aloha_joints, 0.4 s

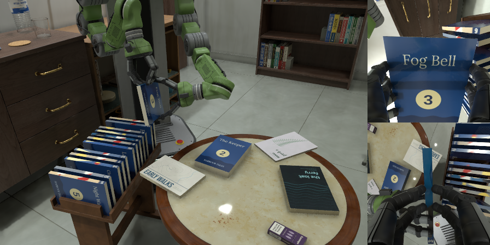R joints -17 -34 88 75 123 143 -102, 471 -82 757, 33 8 -94, -42 -88 -22, 8, tips 18 -12 146, 18 12 146, -18 13 146, -18 -11 145. L joints -2 5 54 21 130 -143 -64, 445 -44 673, -43 -88 -19, 32 5 -94, 126, tips 19 75 145, 18 -74 146, -18 -74 146, -18 75 145. Torso joints 447. Base. Camera 1478 -254 1150, -83 26 -49, 31 95 -4
[-0.043, 0.087, 0.945, 0.368, 2.277, -2.501, -1.124, 1.00, 0.019, 0.075, 0.145, 0.018, -0.074, 0.146, -0.018, -0.074, 0.146, -0.018, 0.075, 0.145, -0.301, -0.590, 1.543, 1.317, 2.143, 2.492, -1.782, 0.06, 0.018, -0.012, 0.146, 0.018, 0.012, 0.146, -0.018, 0.013, 0.146, -0.018, -0.011, 0.145, 0.447, 0.000, 0.000, 0.000]

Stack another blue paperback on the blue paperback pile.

[-0.043, 0.084, 0.946, 0.370, 2.274, -2.500, -1.125, 0.93, 0.019, 0.049, 0.151, 0.018, -0.033, 0.152, -0.018, -0.034, 0.152, -0.018, 0.034, 0.152, -0.300, -0.590, 1.546, 1.316, 2.142, 2.494, -1.782, 0.13, 0.018, -0.017, 0.146, 0.018, 0.017, 0.147, -0.018, 0.017, 0.147, -0.018, -0.016, 0.145, 0.447, 0.000, 0.000, 0.000]
